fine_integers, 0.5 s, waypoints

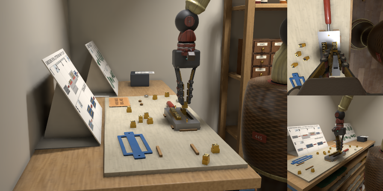R 404 -176 929, 0 -1 -100, -92 39 0, 14. Base. Camera 1088 714 1197, -48 -85 -22, -87 50 -1
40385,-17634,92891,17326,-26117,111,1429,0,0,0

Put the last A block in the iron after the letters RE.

40593,-17355,92713,17298,-26232,91,969,21,3,2
